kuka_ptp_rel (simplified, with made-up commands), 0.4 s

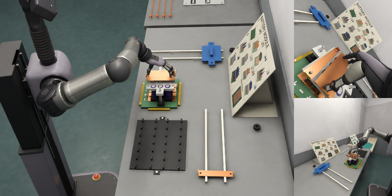R joints 114 5 70 98 -107 -74 102, 487 121 125, 1 0 -100, 100 -9 1, 81, tips 17 -13 102, 17 88 104, 4 102 103, -11 89 102. Torso joints 759. Base. Camera 436 -1301 1263, -1 74 -67, 99 -7 -9

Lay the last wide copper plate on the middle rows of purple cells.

PTP_REL {A1 -0.44, A2 -0.27, A3 -0.31, A4 -0.89, A5 0.84, A6 -0.07, A7 -0.76}
